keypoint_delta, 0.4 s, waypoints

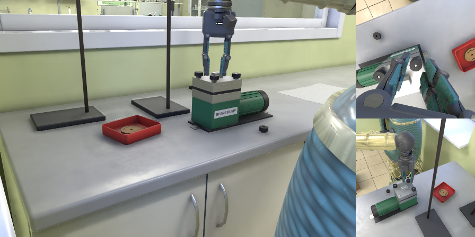R 104 137 840, -1 100 1, -100 -1 2, 32. Camera 320, 1 32 95, 100 -2 0

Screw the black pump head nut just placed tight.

R499513500469500506534501493
